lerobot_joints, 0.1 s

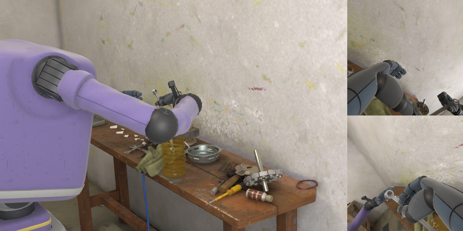R joints 67 51 -67 101 139 -34 4, 520 -92 885, -44 86 -27, 89 46 2, 6, tips 17 28 105, 26 50 106, 7 50 106. L joints 12 23 -2 112 94 -41 26, 522 164 848, 7 -100 1, -100 -7 -2, 83, tips 17 11 104, 26 -92 107, 7 -92 107. Torso joints 204. Camera -434 -1761 1369, 50 83 -27, 85 -53 -6
{"right_j1.pos": 67.2, "right_j2.pos": 50.7, "right_j3.pos": -66.9, "right_j4.pos": 101.0, "right_j5.pos": 139.1, "right_j6.pos": -34.3, "right_j7.pos": 3.7, "right_grip.pos": 7, "right_thumb_x.pos": 16.8, "right_thumb_y.pos": 28.1, "right_thumb_z.pos": 104.8, "right_index_x.pos": 26.3, "right_index_y.pos": 49.7, "right_index_z.pos": 105.9, "right_middle_x.pos": 7.2, "right_middle_y.pos": 49.7, "right_middle_z.pos": 105.9, "left_j1.pos": 11.9, "left_j2.pos": 22.6, "left_j3.pos": -2.4, "left_j4.pos": 111.9, "left_j5.pos": 94.3, "left_j6.pos": -41.0, "left_j7.pos": 25.6, "left_grip.pos": 100, "left_thumb_x.pos": 16.8, "left_thumb_y.pos": 10.8, "left_thumb_z.pos": 104.2, "left_index_x.pos": 26.3, "left_index_y.pos": -91.7, "left_index_z.pos": 106.6, "left_middle_x.pos": 7.2, "left_middle_y.pos": -91.7, "left_middle_z.pos": 106.6, "t1.pos": 203.9}

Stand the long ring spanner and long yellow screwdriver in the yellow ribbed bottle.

{"right_j1.pos": 62.9, "right_j2.pos": 49.7, "right_j3.pos": -65.1, "right_j4.pos": 98.1, "right_j5.pos": 139.7, "right_j6.pos": -36.0, "right_j7.pos": -0.9, "right_grip.pos": 0, "right_thumb_x.pos": 21.0, "right_thumb_y.pos": 59.7, "right_thumb_z.pos": 88.3, "right_index_x.pos": 26.3, "right_index_y.pos": 28.6, "right_index_z.pos": 93.0, "right_middle_x.pos": 7.2, "right_middle_y.pos": 37.7, "right_middle_z.pos": 100.0, "left_j1.pos": 11.9, "left_j2.pos": 22.6, "left_j3.pos": -2.4, "left_j4.pos": 111.8, "left_j5.pos": 94.3, "left_j6.pos": -41.0, "left_j7.pos": 25.6, "left_grip.pos": 100, "left_thumb_x.pos": 16.7, "left_thumb_y.pos": 10.8, "left_thumb_z.pos": 104.2, "left_index_x.pos": 26.3, "left_index_y.pos": -91.7, "left_index_z.pos": 106.6, "left_middle_x.pos": 7.2, "left_middle_y.pos": -91.7, "left_middle_z.pos": 106.6, "t1.pos": 203.9}
